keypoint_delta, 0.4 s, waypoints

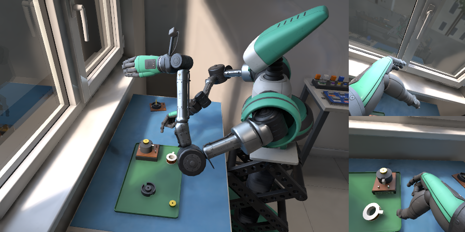R 13 755 915, -23 85 -47, -89 1 45, 47, tips 15 4 124, 15 89 126, 6 43 74, -10 41 66, -22 39 59. L -116 407 909, -28 50 82, 96 9 28, 96, tips 15 12 123, 21 -106 124, 4 -106 125, -13 -107 122, -28 -104 102. Base. Camera 835, 3 58 81, 100 -4 0

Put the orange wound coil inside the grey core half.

R514534419505494493507493476t500502500i500500500m500500500r500500500l500500500 L500500500 B500500500
